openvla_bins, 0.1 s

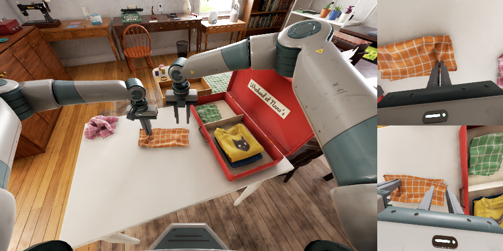R -29 -24 697, 0 67 75, 100 -1 0, 38. L -207 34 736, 0 66 75, -100 1 0, 5. Base. Head 0 48. Camera 586, 0 -67 -75

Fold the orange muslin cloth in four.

128 128 128 128 128 128 77 128 128 128 128 128 128 16 128 128 128 128 128
